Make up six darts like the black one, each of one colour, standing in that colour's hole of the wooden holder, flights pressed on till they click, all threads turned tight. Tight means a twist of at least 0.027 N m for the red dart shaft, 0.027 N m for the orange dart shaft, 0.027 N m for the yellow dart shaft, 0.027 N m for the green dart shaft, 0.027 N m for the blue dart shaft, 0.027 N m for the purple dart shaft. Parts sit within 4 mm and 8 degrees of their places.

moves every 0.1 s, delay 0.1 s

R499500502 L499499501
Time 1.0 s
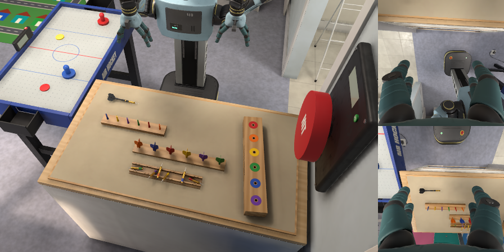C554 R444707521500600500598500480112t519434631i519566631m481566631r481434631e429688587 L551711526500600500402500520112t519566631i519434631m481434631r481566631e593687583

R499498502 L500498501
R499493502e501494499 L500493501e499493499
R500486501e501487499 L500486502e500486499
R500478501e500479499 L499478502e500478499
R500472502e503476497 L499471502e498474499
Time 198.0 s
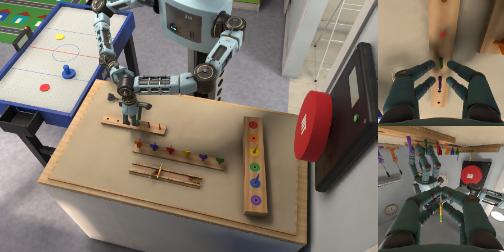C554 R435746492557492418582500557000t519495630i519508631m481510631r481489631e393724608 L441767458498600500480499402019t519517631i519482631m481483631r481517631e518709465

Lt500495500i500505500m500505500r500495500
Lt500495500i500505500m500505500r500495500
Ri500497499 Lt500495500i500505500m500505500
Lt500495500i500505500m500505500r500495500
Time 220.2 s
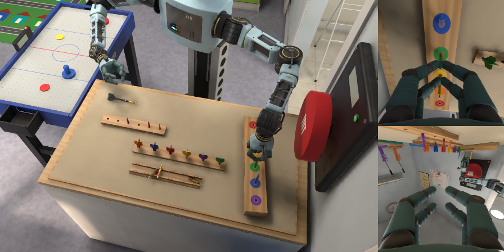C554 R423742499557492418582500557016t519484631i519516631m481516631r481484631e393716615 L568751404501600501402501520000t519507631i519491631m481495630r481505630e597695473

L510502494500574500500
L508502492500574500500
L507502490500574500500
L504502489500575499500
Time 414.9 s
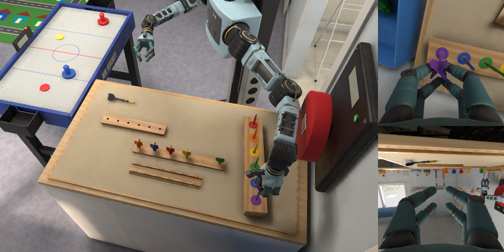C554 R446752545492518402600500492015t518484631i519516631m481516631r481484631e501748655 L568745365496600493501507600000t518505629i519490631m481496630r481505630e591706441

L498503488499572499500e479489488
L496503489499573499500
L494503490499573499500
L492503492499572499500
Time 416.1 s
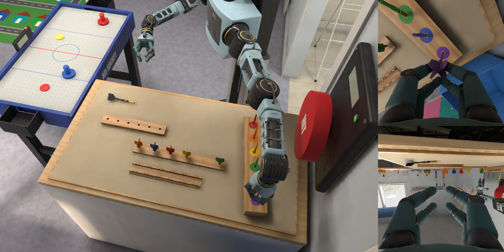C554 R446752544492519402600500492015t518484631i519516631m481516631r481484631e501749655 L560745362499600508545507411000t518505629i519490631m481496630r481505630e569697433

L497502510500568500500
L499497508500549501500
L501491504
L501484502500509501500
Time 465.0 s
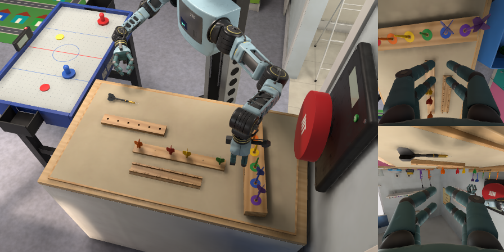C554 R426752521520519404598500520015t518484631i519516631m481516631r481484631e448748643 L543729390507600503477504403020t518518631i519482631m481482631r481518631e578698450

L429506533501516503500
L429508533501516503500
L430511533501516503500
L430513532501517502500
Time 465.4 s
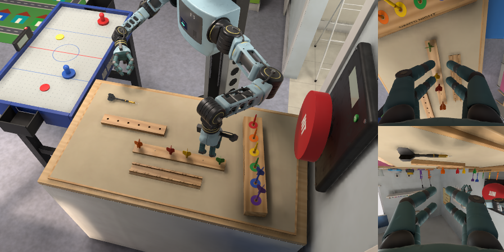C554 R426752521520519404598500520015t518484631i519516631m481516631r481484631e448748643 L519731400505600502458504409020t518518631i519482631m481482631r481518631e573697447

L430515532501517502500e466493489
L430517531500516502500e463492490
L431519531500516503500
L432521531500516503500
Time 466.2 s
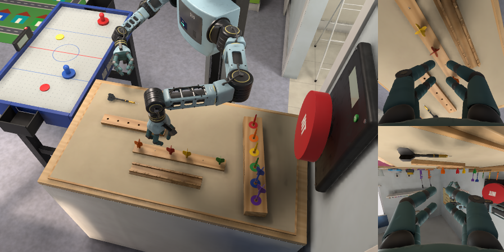C554 R426752521520519404598500520015t518484631i519516631m481516631r481484631e448748643 L472745421503600501427502431020t518518631i519482631m481482631r481518631e547694441

L439530528500514502500e447506507
L445530525499513503500e451507509
L457524520499510502500
L470518514499507502500
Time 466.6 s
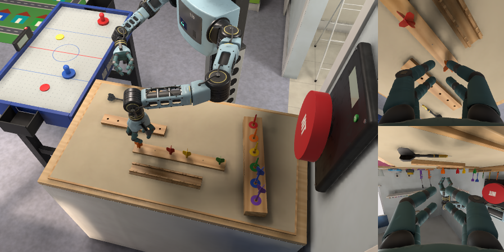C554 R426752521520519404598500520015t518484631i519516631m481516631r481484631e448748643 L452755430502600500417502444020t518518631i519482631m481482631r481518631e528696443

L484510508
L494504503500502501500
L499501501500501501500
hold
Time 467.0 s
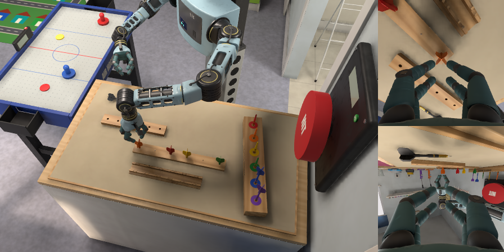C554 R426752521520519404598500520015t518484631i519516631m481516631r481484631e448748643 L446758432501600500415501448020t518518631i519482631m481482631r481518631e521698445

hold
hold
L501499501
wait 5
L501500500
hold
hold
hold
L501502500
L502506500
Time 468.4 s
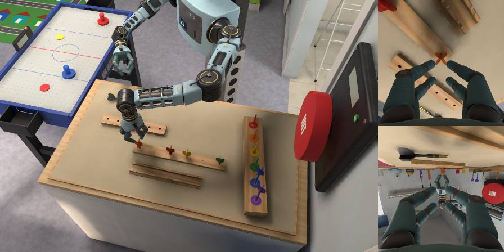C554 R426752521520519404598500520015t518484631i519516631m481516631r481484631e448748643 L446759432500600500414500448020t518518631i519482631m481482631r481518631e521698445

L502513499
L502519499
L501522499
L501522500
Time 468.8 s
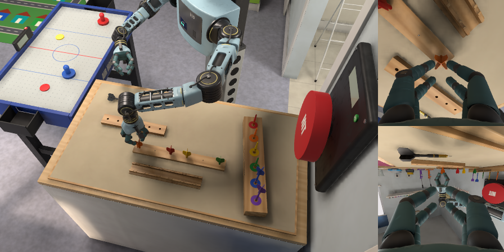C554 R426752521520519404598500520015t518484631i519516631m481516631r481484631e448748643 L446764432500600500414500448020t518518631i519482631m481482631r481518631e521699445

L501517501
L501512501
L501506501
hold
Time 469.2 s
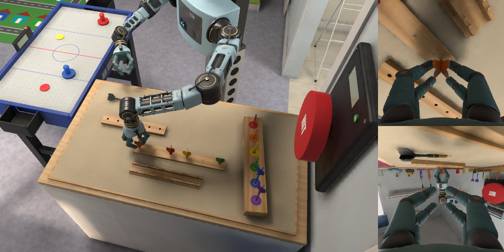C554 R426752521520519404598500520015t518484631i519516631m481516631r481484631e448748643 L446769432500600500414500448020t518518631i519482631m481482631r481518631e521702446

hold
hold
Lt500494500i500505500m500506500r500495500
hold
Lt500494500i500505500m500506500r500495500
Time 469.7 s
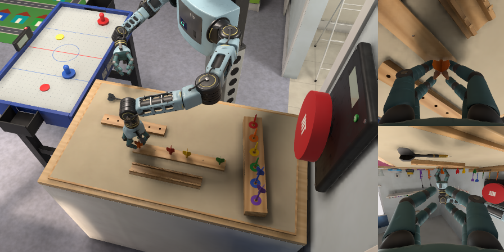C554 R426752521520519404598500520015t518484631i519516631m481516631r481484631e448748643 L446770432500600500414500448015t518515631i519483631m481484632r481516631e521703446

Lt500494500i500505500m500506500r500495500
Lt500494500i500505500m500506500r500495500
Lt500496500i500506500m500506500r500495500
Lt500500499i500501499m500506499r500495500
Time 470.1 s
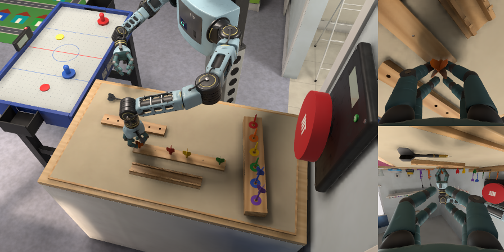C554 R426752521520519404598500520015t518484631i519516631m481516631r481484631e448748643 L446770432500600500414500448006t518509632i519487632m481491632r481510631e521702446

Lr500495500
Lt500491496i500512495m500510495r500491496
Lt500477488i500532482m500528481r500473482
Lt500468478i500545464m500541463r500460464
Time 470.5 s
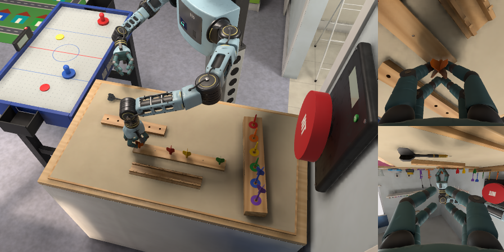C554 R426752521520519404598500520015t518484631i519516631m481516631r481484631e448748643 L446770432500600500414500448003t518508631i519489631m481495631r481507631e521703446

Lt500466475i500547457m500543457r500458458
Li500546458m500542458r500459460
Lt500468477
L501498501
L501493501
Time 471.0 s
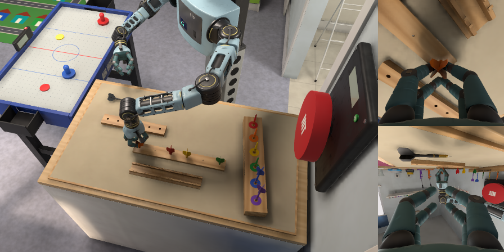C554 R426752521520519404598500520015t518484631i519516631m481516631r481484631e448748643 L446770432500600500414500448000t518506630i519490631m481496630r481505630e521703446

L501486501
L505484500
L511483499
L523480497
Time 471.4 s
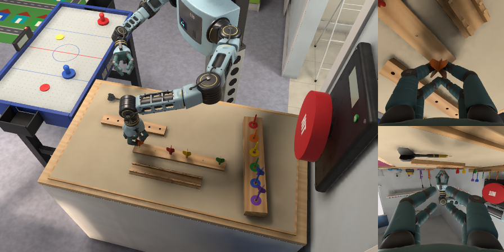C554 R426752521520519404598500520015t518484631i519516631m481516631r481484631e448748643 L447766432500600500414500448000t518506630i519490631m481496630r481505630e521701445

Re500500500 L533476495e533487491
L542472493
L546472493500500500500
L540476495
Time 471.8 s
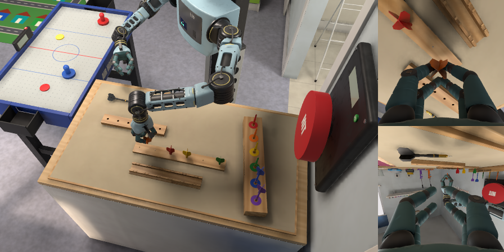C554 R426752521520519404598500520015t518484631i519516631m481516631r481484631e448748643 L458758429500600500414499448000t518506630i519490631m481496630r481505630e532698442

L530482496
L517490498
hold
hold
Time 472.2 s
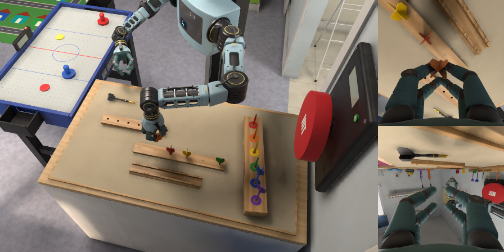C554 R426752521520519404598500520015t518484631i519516631m481516631r481484631e448748643 L467752428499600500414499448000t518506630i519490631m481496630r481505630e543696441

hold
hold
L501499501 B500499503
B502497513
B504493528
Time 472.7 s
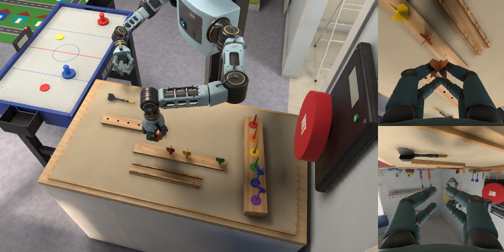C554 R426752521520519404598500520015t518484631i519516631m481516631r481484631e448748643 L468752428500600500415500448000t518506630i519490631m481496630r481505630e543696441

B506490543
B508487555
B509485565
Lt500469477i500546457 B510483571
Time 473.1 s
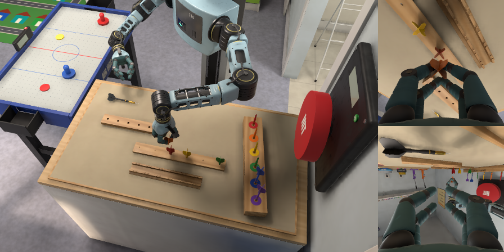C554 R428752512531519407595500531015t518484631i519516631m481516631r481484631e436748635 L480752424500600500421500439000t518506630i519490631m481496630r481505630e554696446

B511482574
B511482573
B510483570
B509485563
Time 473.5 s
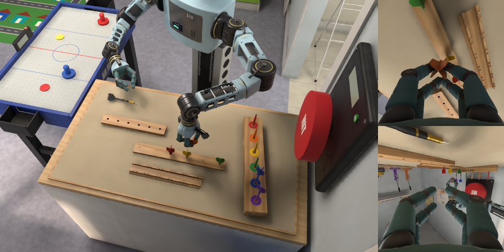C554 R435752495550519415586500551015t518484631i519516631m481516631r481484631e416748618 L505752420500600500436500423000t518506630i519490631m481496630r481505630e572696458

B508488554
B506490541
B504493527
B502497512
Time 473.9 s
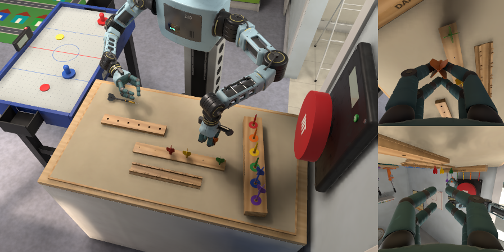C554 R442752484563519425577500564015t518484631i519516631m481516631r481484631e404748601 L523752421500600500449500414000t518506630i519490631m481496630r481505630e584696469

hold
hold
hold
hold
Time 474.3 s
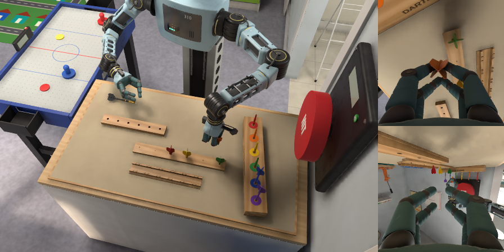C554 R443752482565519426575500566015t518484631i519516631m481516631r481484631e402748599 L526752421500600500451500413000t518506630i519490631m481496630r481505630e585696470

hold
L501499501500493500500
L503498500500483500500
L507496499500468500500
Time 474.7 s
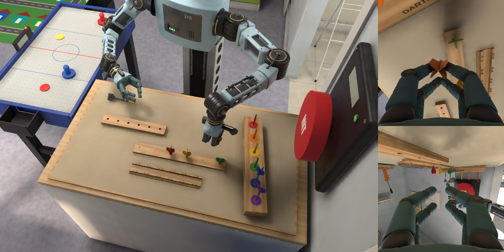C554 R443752482565519426575500566015t518484631i519516631m481516631r481484631e402748599 L526752421500600500453500412000t518506630i519490631m481496630r481505630e585696470

L510495498500455500500
L513494497500445500500
L516494497500439500500
L518494497500436500500e508498505
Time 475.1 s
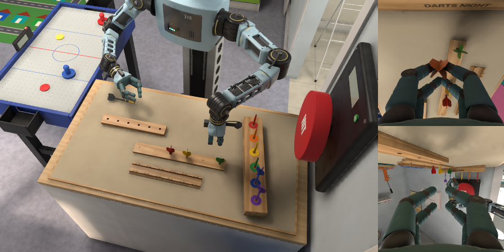C554 R443752482565519426575500566015t518484631i519516631m481516631r481484631e402748599 L529751421500600500497500400000t518506630i519490631m481496630r481505630e586696471

L521494497500435500500e509496506
L523494498500435500500
L524494500500435500500
L525493502500435500500
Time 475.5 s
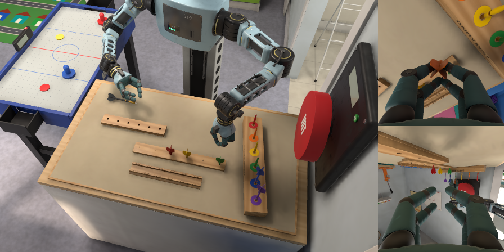C554 R443752482565519426575500566015t518484631i519516631m481516631r481484631e403748599 L535749419500600500567500425000t518506630i519490631m481496630r481505630e590695473

L525493504500435500500
L525493505500435500500
L526494507500435500500t500469478i500546456
L526494509500435500500
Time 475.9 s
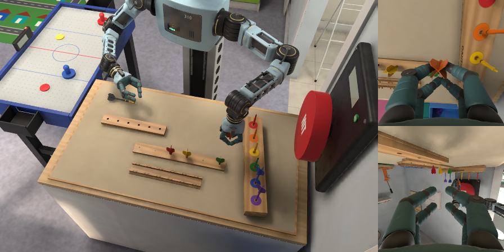C554 R443752482565519426575500566015t518484631i519516631m481516631r481484631e402748599 L544747420500600500600500493000t518506630i519490631m481496630r481505630e595696477

L525494511500435500500
L524494513501435500500
L523494514501435500500
L522494516501435500500
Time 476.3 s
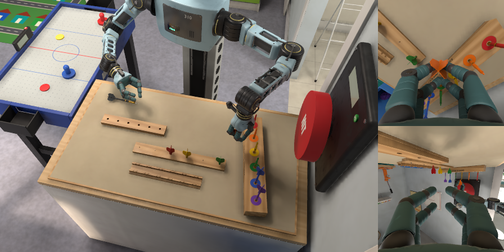C554 R443752482565519426575500566015t518484631i519516631m481516631r481484631e402748599 L553745423500600499576501565000t518506630i519490631m481496630r481505630e601697482

L520493517500435500500
L517493517500435500500
L515493517500435500500
L513494517500435500500
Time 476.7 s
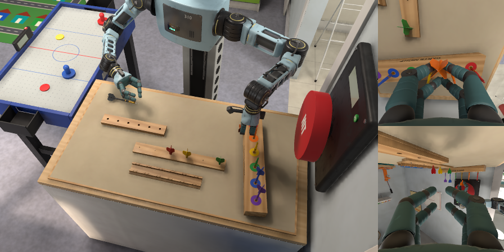C554 R443752482565519426575500566015t518484631i519516631m481516631r481484631e402748599 L560743428500600500500500600000t518506630i519490631m481496630r481505630e607698490

L512494517500435500500
L510494516500435500500
L509494514501435500500
L507494513501434500500e505504508
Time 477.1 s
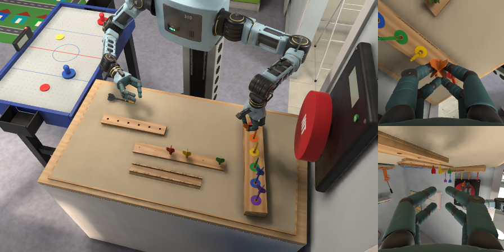C554 R443752482565519426575500566015t518484631i519516631m481516631r481484631e402748599 L564741433500600499438500578000t518506630i519490631m481496630r481505630e610698494

Re498502499 L506494511501434500500e504505507
L505493509500435500500
L505493507500436500500
L505496505500442500500
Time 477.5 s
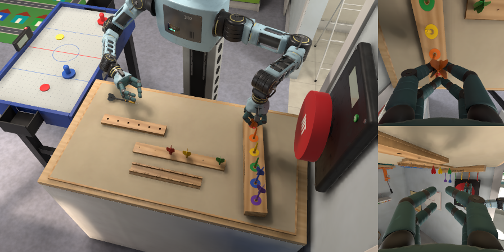C554 R443752482565519426575500566015t518484631i519516631m481516631r481484631e402749599 L567739437500600500401500512000t518506630i519490631m481496630r481505630e612699497

L504499504500451500500
L503502502500465499500
L501503502500479499500
L501502501500490500500
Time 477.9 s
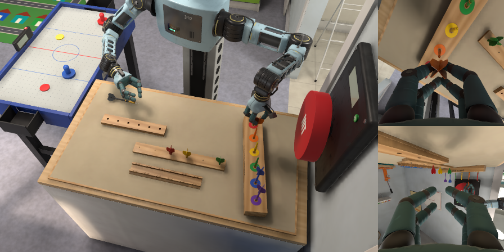C554 R443752482565519426575500566015t518484631i519516631m481516631r481484631e402748599 L568739438500600500412500453000t518506630i519490631m481496630r481505630e613699498

L500501501
hold
hold
hold
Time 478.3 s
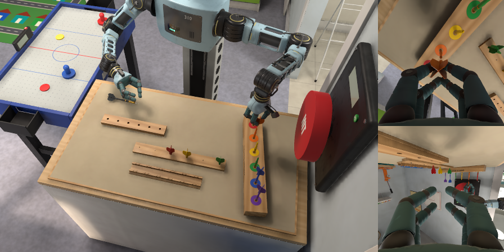C554 R443752482565519426575500566015t518484631i519516631m481516631r481484631e402748599 L568740438500600500416500446000t518506630i519490631m481496630r481505630e613699498

hold
Lt501469479i500546455
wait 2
L499501501499499497500
L499504500498499493500
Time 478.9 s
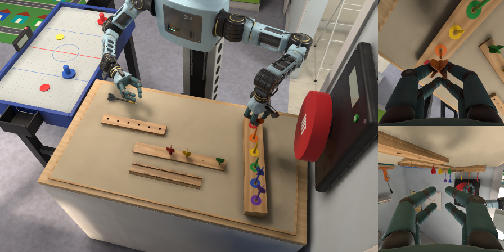C554 R443752482565519426575500566015t518484631i519516631m481516631r481484631e402748599 L568740438500600500416500446000t519506630i519491631m481496630r481505630e613699498

L499506500497500490500
L498508500497500490500
L498508501498500493500
L499508501499500496500
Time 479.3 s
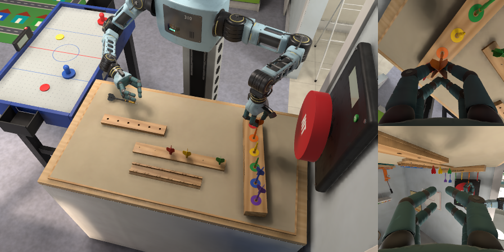C554 R443752482565519426575500566015t518484631i519516631m481516631r481484631e402748599 L568742437509600497417506445000t519506630i519491631m481496630r481505630e612699497

L500511501
L500513502
L500515501
L501516500
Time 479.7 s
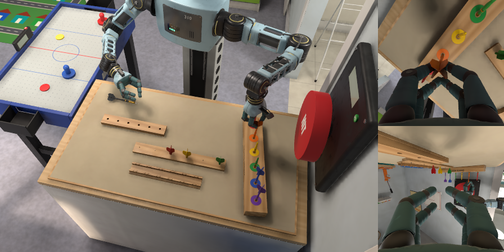C554 R443751483565518426575500566015t518484631i519516631m481516631r481484631e402748599 L568744437513599496417509445000t519506630i519491630m481496630r481505630e612699496

Lt499468476i500545459
hold
hold
hold
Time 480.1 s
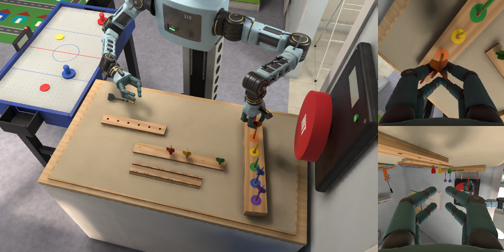C554 R443752483565518426575500566015t518484631i519516631m481516631r481484631e402748599 L568745437514599494417508445000t519506629i519491630m481496630r481505630e612699496

L506507502503523501500
L510503503503547501500
L513503504503565500500
L514503503502570500500
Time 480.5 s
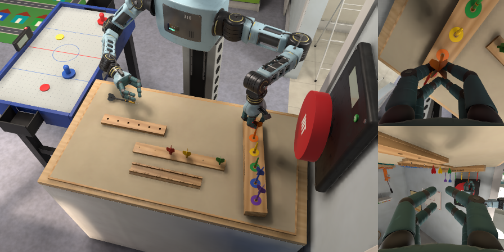C554 R443752483565518426575500566015t518484631i519516631m481516631r481484631e402749599 L569745438513599493407509464000t519506629i519490630m481496630r481505630e613699498

L513503501501572500500e511501522
L513503499501572500500e508503519
L512503496501572500500e505503514
L511503493501572500500e503502508
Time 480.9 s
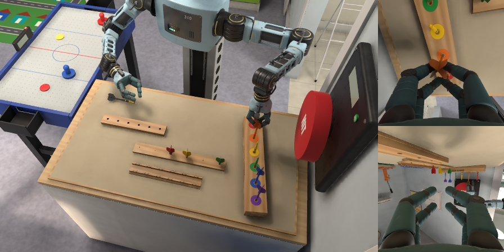C554 R443752482565518426575500566015t518484631i519516631m481516631r481484631e402749599 L573745438504599486411510544000t519506629i519490630m481496630r481505630e616699506

L509503491501572500500e500500501
L507503490501572500500e499500495
L504503489501572500500e496500489
L502503489500571499500e494500484
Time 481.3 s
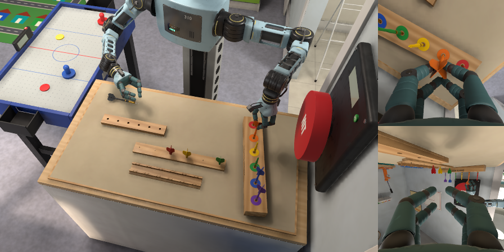C554 R443751482565519426575500566015t518484631i519516631m481516631r481484631e402749599 L575745435493599489474509596000t519506629i519490630m481496630r481505630e617699507

L499503489500571499500e492500481
L497503489500572499500
L494503490500572500500
L492503491500572500500
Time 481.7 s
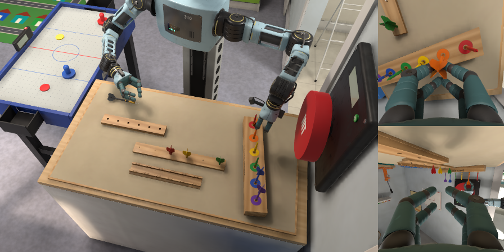C554 R443752482565519426575500566015t518484631i519516631m481516631r481484631e402749599 L575745431487599498554509584000t519506629i519490630m481496630r481505630e614699502

L490503494500572499500
L489503496500572499500
L489503498500572499500
L488503500500572500500
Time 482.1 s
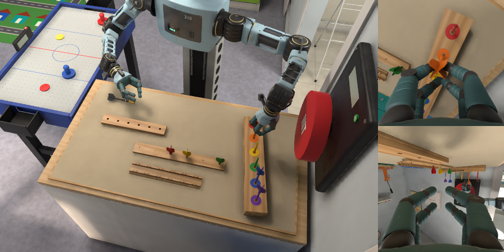C554 R443752482565519426575500566015t518484631i519516631m481516631r481484631e402749599 L572745429490599508598509515000t519506629i519490630m481496630r481505630e610699493

L488503503500572500500
L489503506499572500500
L491503508499571500500
L493503510500572500500
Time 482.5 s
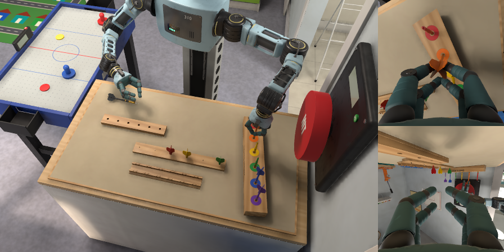C554 R443752482565519426575500566015t518484631i519516631m481516631r481484631e402749599 L568745430500599513577509437000t519506629i519490630m481496630r481505630e606699488

L494503512500572500500
L497503513500572500500
L499503513500572500500
L502502512501568500500
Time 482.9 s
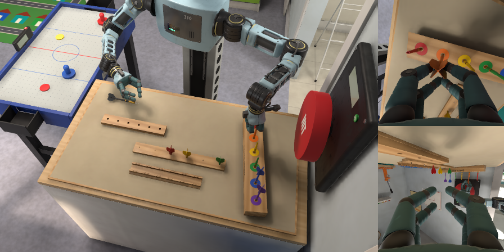C554 R443752482565519426575500566015t518484631i519516631m481516631r481484631e402749599 L566745433510599509504508400000t519506629i519490630m481496630r481505630e607699489

L502497509501548500500
L502491505501526501500
L501484502500509501500
L500479501500501501500
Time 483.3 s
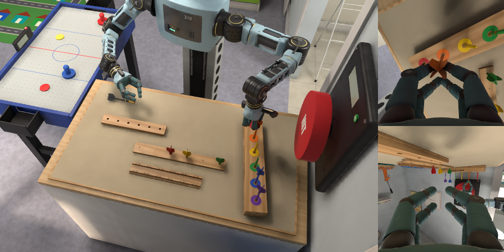C554 R443752482565519426575500566015t518484631i519516631m481516631r481484631e402749599 L567745436513599502446509417000t519506629i519490631m481496630r481505630e609699492

L499483501500493500500
L498490499500484500500
L498497495500466500500
L499499492500448500500
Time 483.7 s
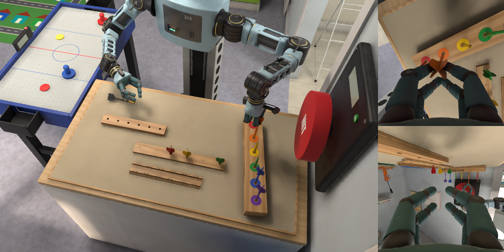C554 R443752482565519426575500566015t518484631i519516631m481516631r481484631e402749599 L567739435513599503450509414000t519506629i519490631m481496630r481505630e609698491

L501500490500436500500
Re500500500 L502499490500432500500e494497492
L504499491499431500500
L506499492499431499500
